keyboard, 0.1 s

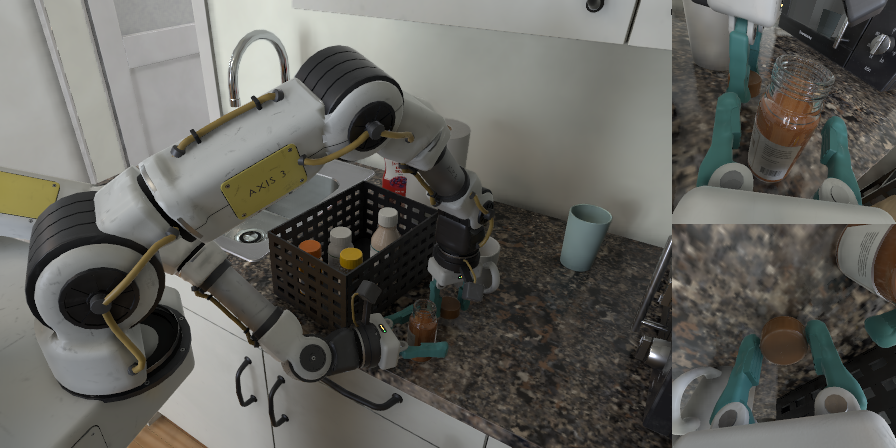R 183 559 624, -1 100 -1, -94 -1 -34, 38. L 133 550 555, 93 9 36, 36 0 -93, 72. Camera 600, -1 54 84, 100 1 0

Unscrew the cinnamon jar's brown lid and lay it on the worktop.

R> d1 f6 x37
